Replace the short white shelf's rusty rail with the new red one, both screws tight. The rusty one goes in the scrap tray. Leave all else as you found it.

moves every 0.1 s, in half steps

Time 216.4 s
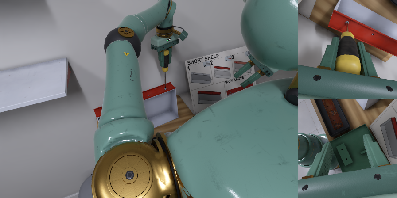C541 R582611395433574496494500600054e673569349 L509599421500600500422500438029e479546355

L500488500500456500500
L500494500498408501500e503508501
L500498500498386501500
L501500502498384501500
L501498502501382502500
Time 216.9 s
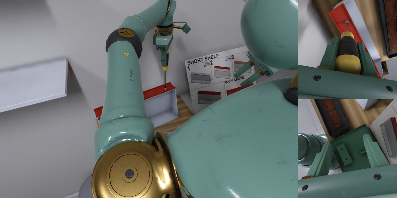C541 R582611395433574496494500600054e673569349 L509597422500600499483499401029e480547356

L500498500501382502500
L498498501500382500500
L498498501498382501500
L498500501498382501500
L499500498499382503500
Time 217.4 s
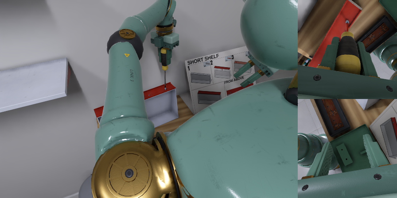C541 R582611395433574496494500600054e673569349 L508597422500600500580500440029e480548356

L497498499499382503500
L497498499500382500500
L499498498500382500500
L498498497498382501500e494510501
L498498497498382501500
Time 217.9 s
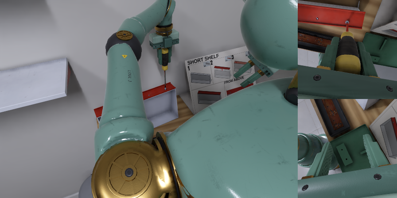C541 R582611395433574496494500600054e673569349 L508597422500600500590500544029e479549356

L498500497498382501500
L498498497498382501500
L498498497498382501500
L501498497498382501500
L501500497498382501500
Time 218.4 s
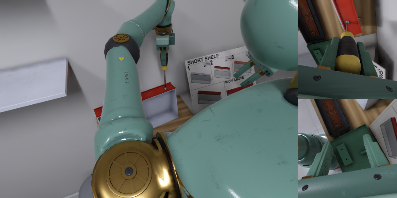C541 R582611395433574496494500600054e673569349 L508597422500600500513500599029e478551356

L501500497498382501500
L501498497498390501500
L501498497498430501500
L501498497500474500500
hold
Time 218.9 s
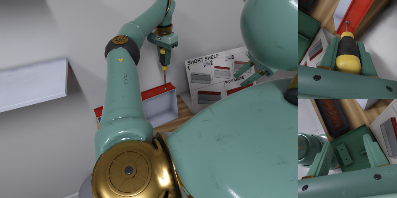C541 R582611395433574496494500600054e673569349 L508597421500600500433500574029e478552357

L499498498500500500500
hold
L500500500
L499508498
L499514498500508500500
